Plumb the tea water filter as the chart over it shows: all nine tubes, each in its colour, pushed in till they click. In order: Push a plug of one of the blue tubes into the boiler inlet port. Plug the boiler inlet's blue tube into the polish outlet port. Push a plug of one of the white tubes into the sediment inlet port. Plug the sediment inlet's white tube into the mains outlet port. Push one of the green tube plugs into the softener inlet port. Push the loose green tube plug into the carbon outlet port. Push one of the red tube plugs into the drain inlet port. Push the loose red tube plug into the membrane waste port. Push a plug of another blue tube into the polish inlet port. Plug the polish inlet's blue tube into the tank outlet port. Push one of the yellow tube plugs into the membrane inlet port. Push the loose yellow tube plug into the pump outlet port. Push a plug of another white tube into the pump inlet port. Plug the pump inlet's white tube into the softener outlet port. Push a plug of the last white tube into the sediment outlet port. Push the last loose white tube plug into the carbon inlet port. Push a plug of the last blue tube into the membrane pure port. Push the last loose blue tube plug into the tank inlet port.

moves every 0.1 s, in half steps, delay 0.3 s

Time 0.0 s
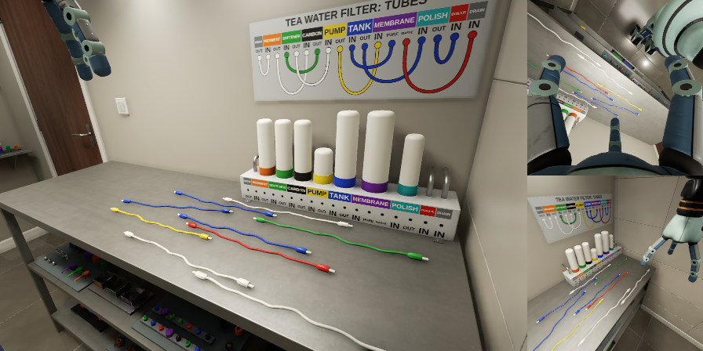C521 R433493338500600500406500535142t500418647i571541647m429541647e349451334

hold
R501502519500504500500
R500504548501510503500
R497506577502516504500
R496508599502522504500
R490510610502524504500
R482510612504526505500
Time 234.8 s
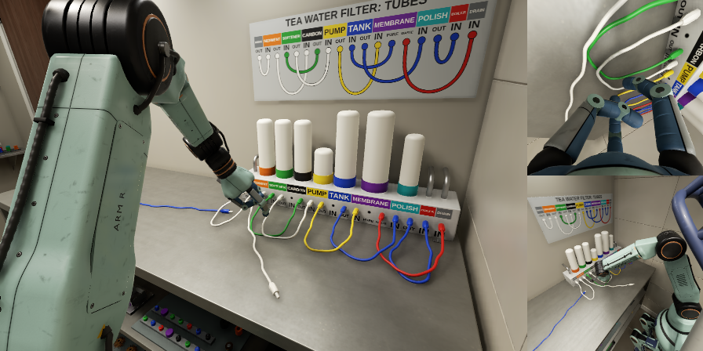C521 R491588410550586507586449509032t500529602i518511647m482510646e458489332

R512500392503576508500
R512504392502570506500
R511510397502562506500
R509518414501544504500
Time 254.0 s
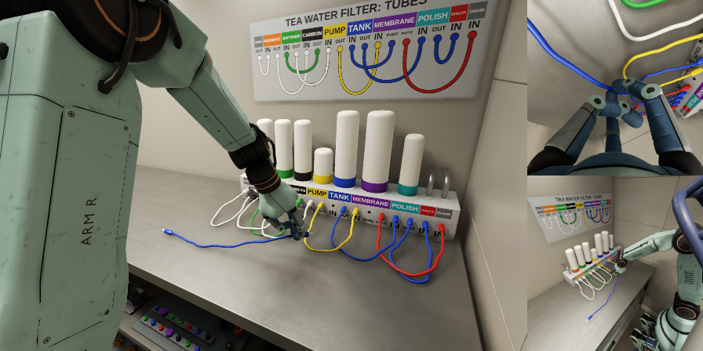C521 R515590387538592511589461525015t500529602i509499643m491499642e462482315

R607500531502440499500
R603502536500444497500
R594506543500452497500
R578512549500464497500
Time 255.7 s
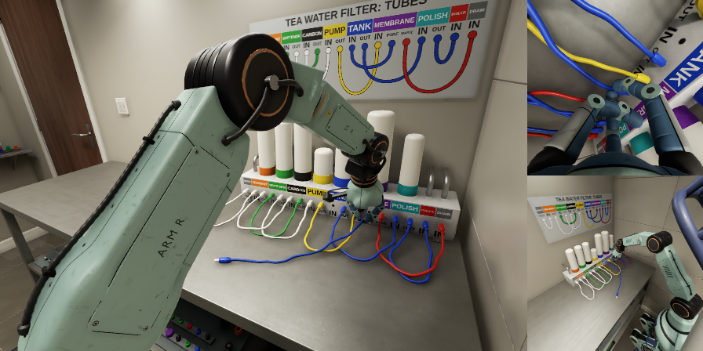C521 R562594409519591536544459580015t500529602i509499643m491499642e492502332

R508506504
R505506504
R505504504
R504502502
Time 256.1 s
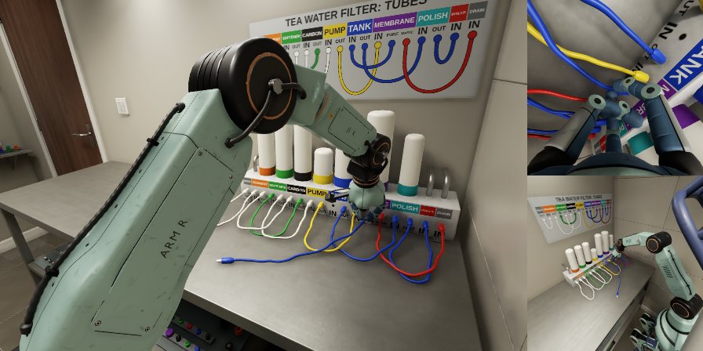C521 R564595410520591537543458580015t500529602i509499643m491499642e492503332

R504502502
R504500505
R503498508
R506498511
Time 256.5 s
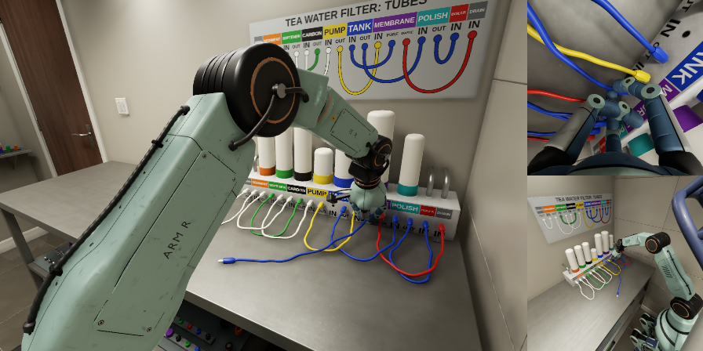C521 R565596410520591537543458580015t500529602i509499643m491499642e493504333

R507498512
R509500516
R509500516
R507500512
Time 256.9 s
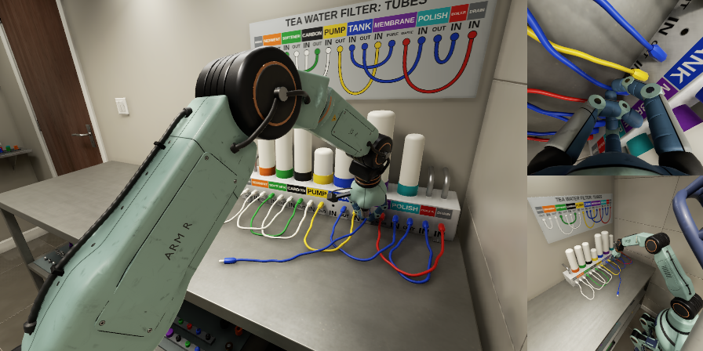C521 R565595412519591537543458580016t500529602i509497642m491497642e494505334

Ri482504492m517504492
Ri483505493m517505493
hold
R504502509503502498500m516505493
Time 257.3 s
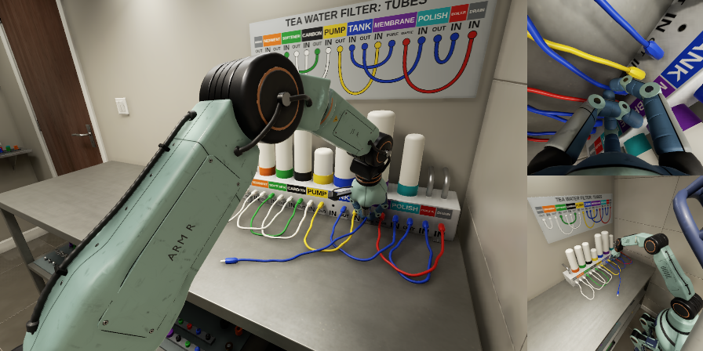C521 R566595413519591537543458580018t500529602i509494641m492494641e495507335

R507502512508502494500
R510502517512500493500
R514500522516500491500
R515500524517502490500
R515500527517502490500
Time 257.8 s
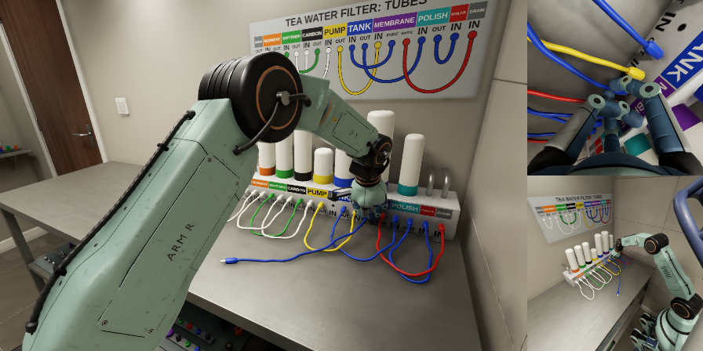C521 R566595413521590539543456579019t500529602i509493640m491493640e494506335

R513500525516500491500
R516500525511500492500
R517500527508502494500
R516502528
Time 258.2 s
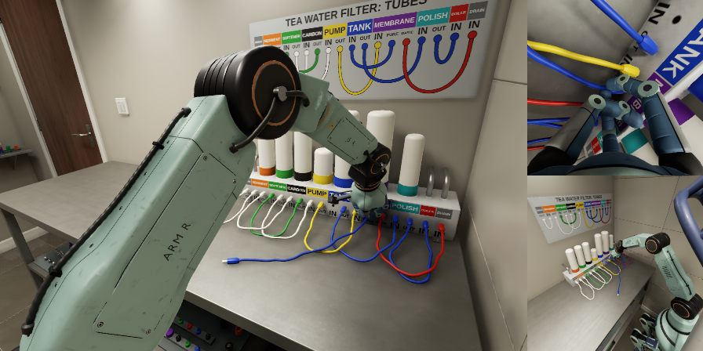C521 R568595416526584548541446573024t500529602i509488638m491488637e494505334

R516502528
hold
hold
hold
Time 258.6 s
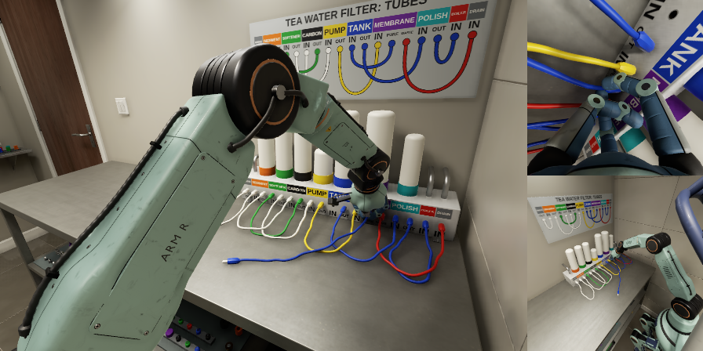C521 R568595417528581552539441571030t500529602i509483635m491483635e494505334

hold
R508502514
R502502503
R498502497502500499500
R494502492
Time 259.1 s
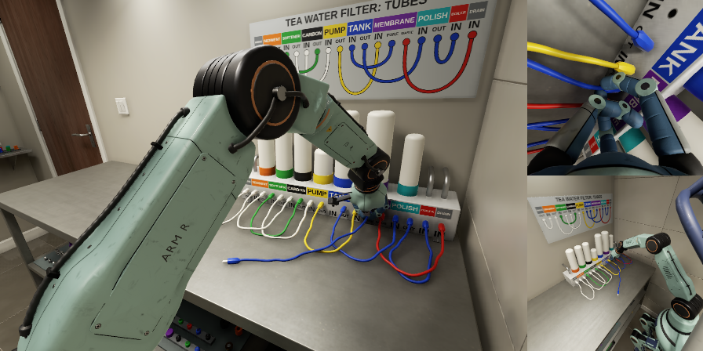C521 R568595417528581552540441571031t500529602i509482635m491482634e494505334

R496502491500500500500
R496500491
R495498494i483505493m517505493
R498498497i482502491m518502491
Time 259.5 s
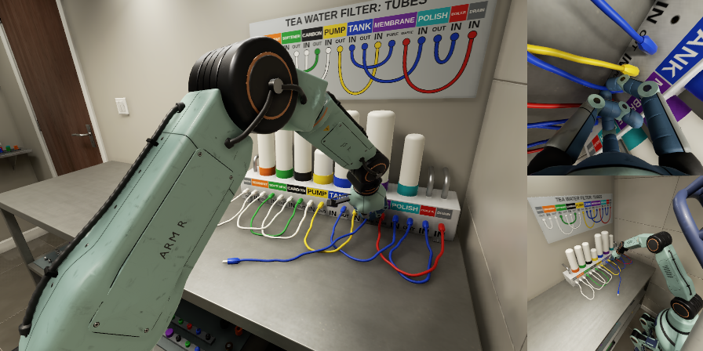C521 R567595415528581552539441571021t500529602i509491639m491490639e493503332

R499498498i481500490m519500490
Ri481500489m519500489
Ri481499489
Ri480499488m520499488
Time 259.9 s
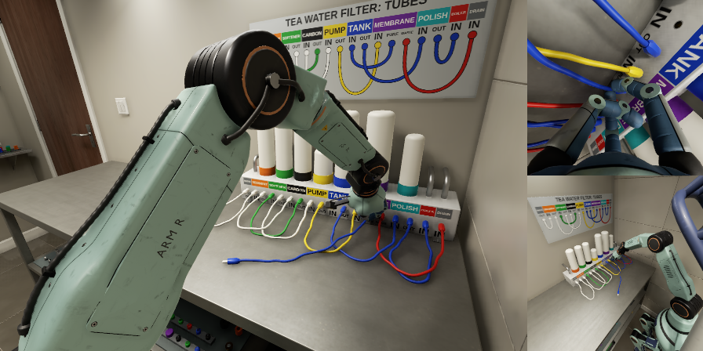C521 R566596413528581552539441571016t500529602i509497642m491497642e492502331

Ri502503500m498503500
Ri510506500m490506500
Ri510506499m490506499
Ri510506499m490506499
Ri508508504m492508504
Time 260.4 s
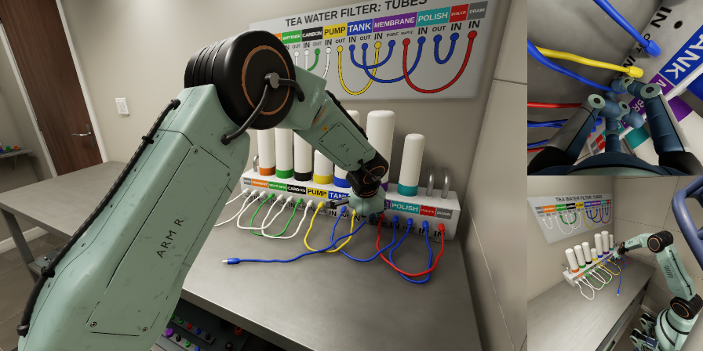C521 R566595413528581552539441571017t500529602i510498642m490497642e492501331

Ri503507505m497507505
Ri499505505m501505505
Ri497504503m504504503
Rm503502502
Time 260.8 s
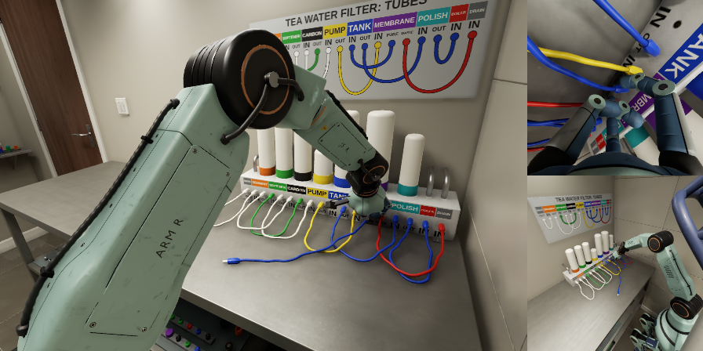C521 R566595413528581552539441571033t500529602i521506643m479506643e492501331

Ri498501500m502500500
hold
hold
R480480493499494498500i500499500
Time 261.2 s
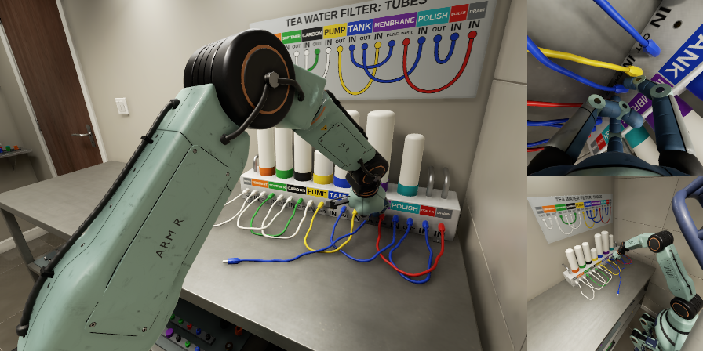C521 R566595413528581552539441571032t500529602i518511647m482511647e492501331

R457462485497484500500
R432462475497464502500
R417474469495442504500
R416488467492432503500
R416496470491428502500
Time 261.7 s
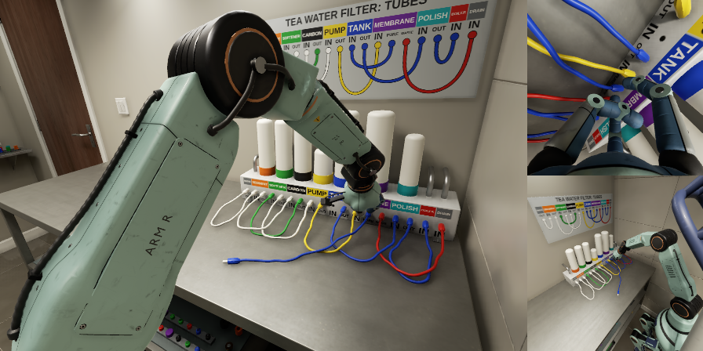C521 R559590411524581553532442575031t500529602i518510647m482510646e488498328

R415500473493426500500
R415500473493424500500
R417500474493426500500
R414500474492424499500
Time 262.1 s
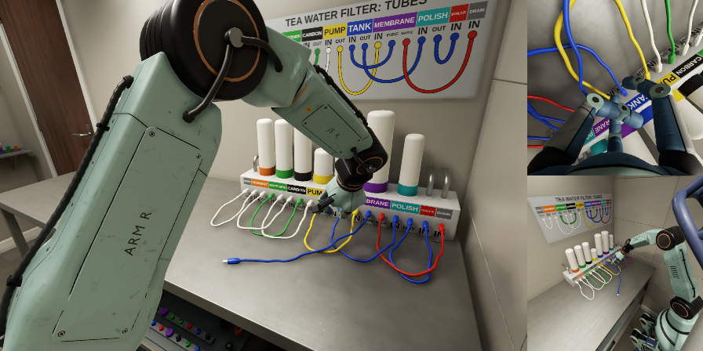C521 R540588404496584554492446584031t500529602i518510647m482510646e484493323

R413500477493426498500
R412500478493426498500
R412500478495424496500
R410500479495424496500
